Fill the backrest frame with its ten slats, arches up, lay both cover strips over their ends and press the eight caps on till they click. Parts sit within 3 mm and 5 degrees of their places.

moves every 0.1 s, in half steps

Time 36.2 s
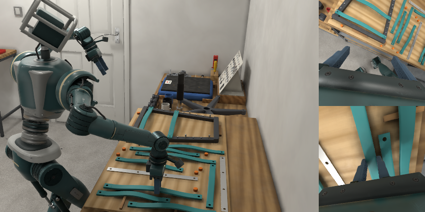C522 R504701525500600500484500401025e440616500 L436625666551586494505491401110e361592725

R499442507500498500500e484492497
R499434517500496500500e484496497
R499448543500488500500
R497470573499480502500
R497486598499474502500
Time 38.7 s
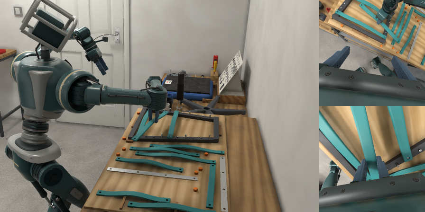C522 R498689658499600499592500461025e501627580 L436625666551586494505491401110e361592725

R496500616501468498500
R497502614501470498500
R498504607501472498500
R498510578501480498500
R500516547501488498500
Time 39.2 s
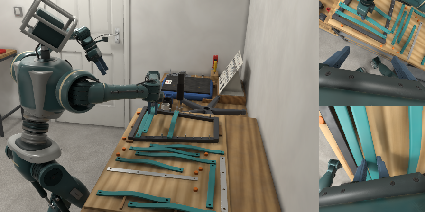C522 R496690683500600499599500483025e494628607 L436625667551586494505491401110e361592725

R503512518
hold
R500500500
hold
R500502500500498500500
R501504498
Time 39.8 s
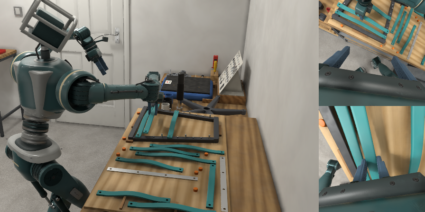C522 R496692685500600499599500485025e493629610 L436625666551586494505490401110e361593725

R501508498
R501512498502500501500
R501512498
R501512498
R500510500
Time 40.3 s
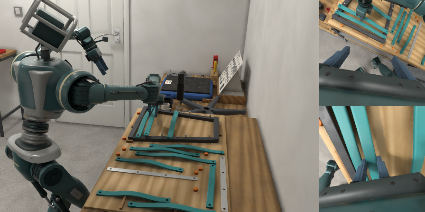C522 R497694684500600500599500485025e493630609 L436625666551586494505490401110e361593725

R500512500
R500512500
R500512500
R500512500
R500508500
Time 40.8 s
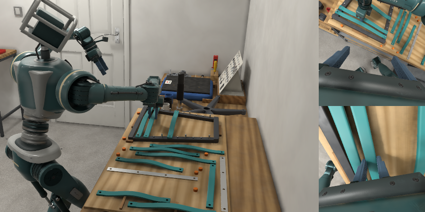C522 R497698684500600500599500485025e493632610 L436625666551586494505490401110e361593725

hold
R500502500
hold
R500502500500500500510
R500502500500500500505
hold
R500490500
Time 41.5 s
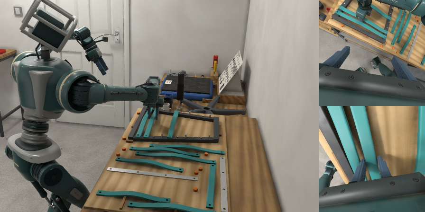C522 R497698684500600500599500485030e493632610 L436625666551586494505490401110e361593725

R500472500
R503458487500502500500
R508456465500508500510
R515466437500514500500e528476438
R523482412500520500500e531482414
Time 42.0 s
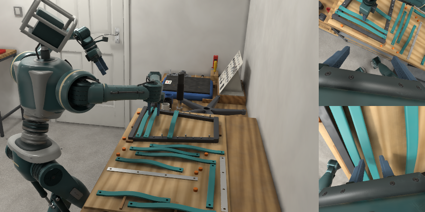C522 R498689678500600500598500480040e496628602 L436625667551586494505490401110e361592725

R525494397500522500500
R526500389499524502500
R526500387499526502500
R527500385499528502500
R529500386499528502500
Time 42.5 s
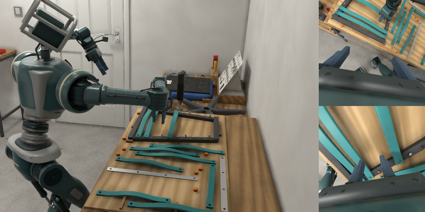C522 R505689649500600500591500458040e501626574 L436625666551586494505490401110e361592725

R527500388497526500500
R527500388498526499500
R527500388500528500500
R529500386499528502500
R527500385499528502500
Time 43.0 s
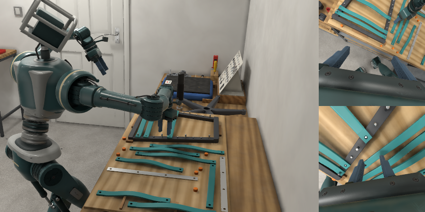C522 R513689619500600500578500437040e496624546 L436625666551586494505490401110e361592725

R526500387500528500500
R527500388500528500500
R527500388497528500500
R527500388497528500500
R527500385500528500500
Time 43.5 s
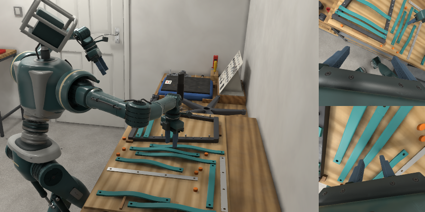C522 R520689590499600499559500419040e483621525 L436625667551586494505490401110e361592725

R527500385500528500500
R527500388500528500500e451492452
R527500388498528499500e455498458
R527500388498528499500
R526500387500528500500
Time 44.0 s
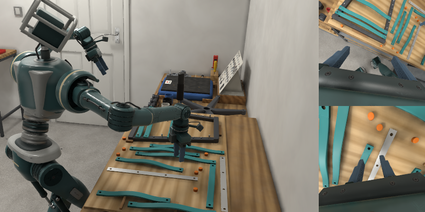C522 R526688563500600500539500408040e470619513 L436624666551586494505490401110e361592725

R526500387499528502500
R527500388499528502500
R529500386498528499500
R527500385498528499500
R526500387500526500500e495506496
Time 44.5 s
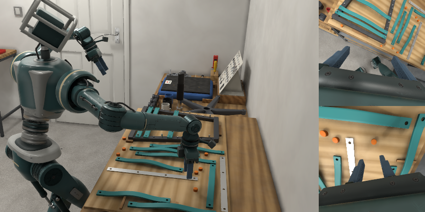C522 R534688530499600500512500401040e464617509 L436625666551586494505490401110e361592725

R526500387500526500500e504510501
R526500389498524499500
R526500392498524499500
R524500411498520499500
R516500436498514499500
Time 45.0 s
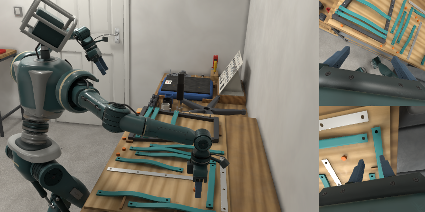C522 R541688503499600500490500400040e468619512 L436625666551586494505490401110e361592725

R508500465498508499500
R504500485
hold
hold
R496500502
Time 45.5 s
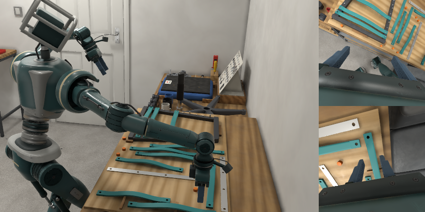C522 R542689498500600500487499401040e469619513 L436625666551586494505490401110e361592725

R485502503
R468506505
R438512509e439496461
R413518511
R407526512502500501500
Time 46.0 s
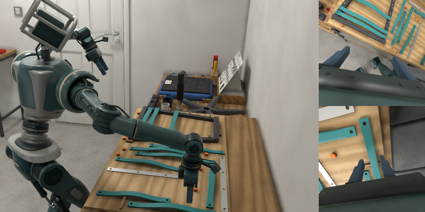C522 R530691500500600499487499401040e457617506 L436625666551586494505490401110e361592725

R417534512
R446540510
R471540504
R489538501
R497532500
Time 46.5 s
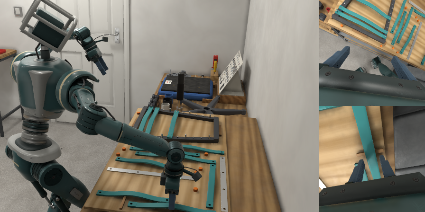C522 R517701502499600500487500401040e448616502 L436625666551586494505490401110e361592725

R500518500
R500506500
hold
R503500500500500500460
hold
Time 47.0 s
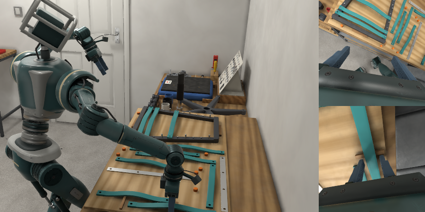C522 R517703501499600500487500401040e449617502 L436625666551586494505490401110e361592725

R500500500
hold
hold
hold
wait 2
R500486500e494502498
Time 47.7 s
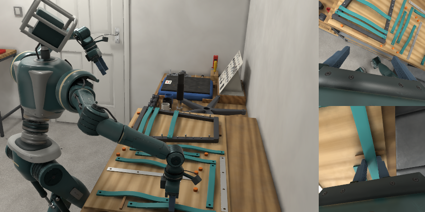C522 R517703501499600500487500401025e449617502 L436625666551586494505490401110e361592725

R500472500e490498497
R500450500e485490496
R500436500e483482496
R500442500e487484497
R500460500e491492498
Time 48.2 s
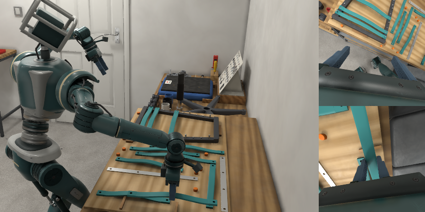C522 R517690501499600500487500401025e445614501 L436625666551586494505491401110e361592725

R500480500
hold
hold
hold
B502502499
B506506496
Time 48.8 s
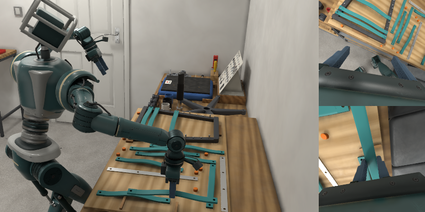C522 R517689502499600500487500401025e445614501 L436625667551586494505491401110e361592726

B514512493
B522519489
B529524485
B533529482
B537532480
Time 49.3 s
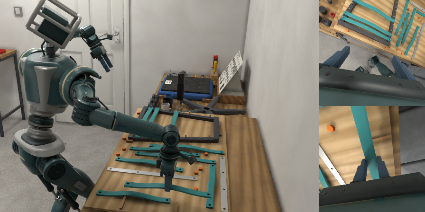C522 R513689512499600500482500402025e441614514 L440625681550586492500491400110e367592742

B540534479
B542535478
B542535478
B540534479
B536531481
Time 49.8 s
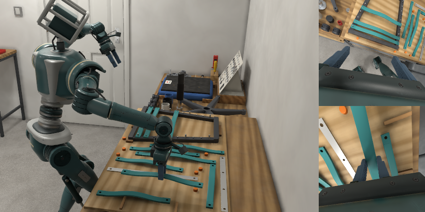C522 R508688530499600500474500403025e436614537 L448625704550586488492490401110e380592770

B532527483
B526522486
B519516490
B511510494
B504504497
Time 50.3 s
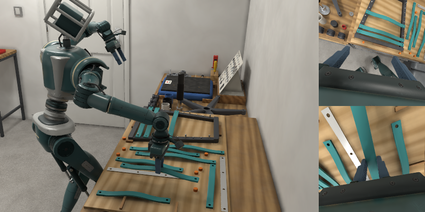C522 R505688539499600500470499405025e434614550 L453625715549586486488490401110e389592785

hold
hold
hold
hold
R504500517500494500500 L501498496500504497500
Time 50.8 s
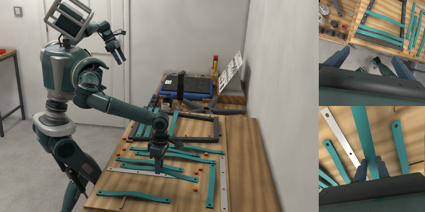C522 R505688538499600500470500404025e434614550 L453625715549586486488490401110e389592785

R511500534500488500500 L500494490501510496500
R520500563500480500500 L502490481499518492500
R527500587500472500500 L503488474499524489500
R531500601500466500500e530504504 L503486471500528487500
R532498603500462500500e539508506 L503484471500528487500
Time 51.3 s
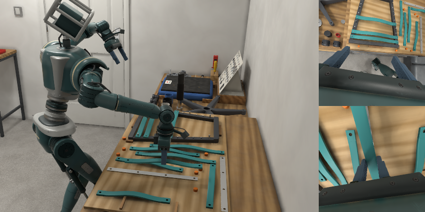C522 R511689558499600499493499400025e438613551 L454622709553581476468493405110e390594786

R533498605502462501500e545510508 L501486477499522492500
R533500605500462500500 L501492486499514494500
R532500603500462500500 L501498493
R530500599500462500500
R530500599503462500500
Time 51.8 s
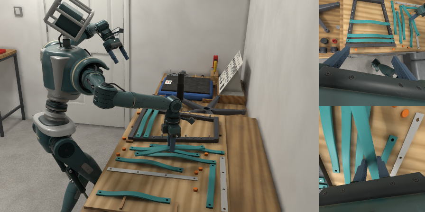C522 R519689585499600499528499404025e452615554 L454620706554579471460494409110e391595786

R530500599503462500500
R531500598500462500500
R529500597500462500500
R529500597500462500500
R529500597500462500500
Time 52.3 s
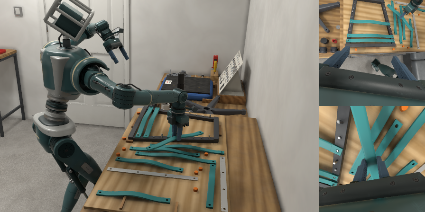C522 R527689611499600499559500419025e469619563 L454620706554579471460494408110e391595786

R531500598501462498500
R531500598501462498500
R531500598500462500500
R531500601500462500500e562510566
R530498602500462500500
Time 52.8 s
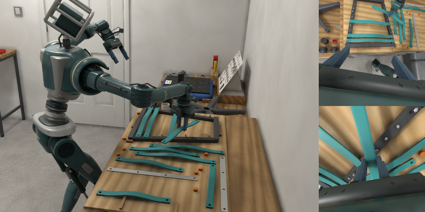C522 R535689637499600499583500445025e486623578 L454620706554579471460494408110e391595786

R532498603501462498500
R532500603501462498500
R533500605501462498500
R532502603500464500500
R529506597500468500500
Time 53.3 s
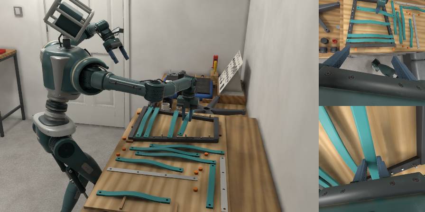C522 R543689664499600499597501476025e499626601 L454620706554579471460494408110e391595786

R523512570501476498500
R513514541501486498500
R504512517
R501504506500498500500
hold
hold
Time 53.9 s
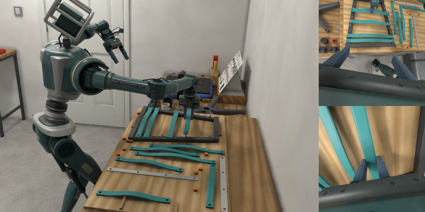C522 R546691672500600499599500485025e501628612 L454620706554579471460494408110e391595786

hold
hold
R500500497
hold
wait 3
R500504500
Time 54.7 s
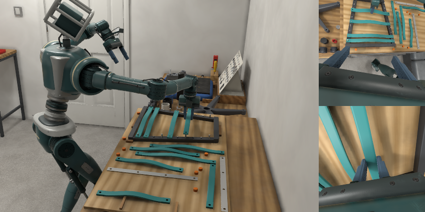C522 R546692672500600499599500485025e501628612 L454620706554579471460494408110e391595786

R500508500
R500512500498500499500
R500510500
R500510500
R500512500
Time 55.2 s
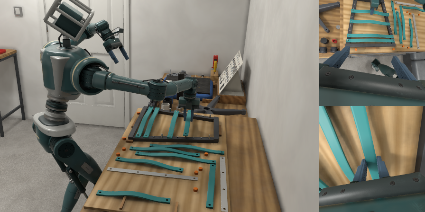C522 R546694672500600499599500485025e501629612 L454620706554579471460494408110e391595786

R500512500
R500512500
R500512500
R500512500
R500510500
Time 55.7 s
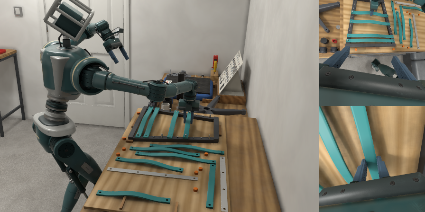C522 R546698672500600499599500485025e501630612 L454620706554579471460494408110e391595786

hold
hold
R500502500500500500510
R500502500500500500505
R500500500
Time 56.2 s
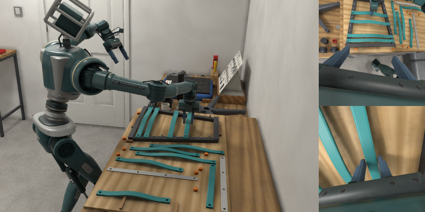C522 R546698672500600499599500485030e501631612 L454620706554579471460494408110e391595786

R500488500
R500472500
R496458486500504500500
R490452468500510500507
R483458439498518499500
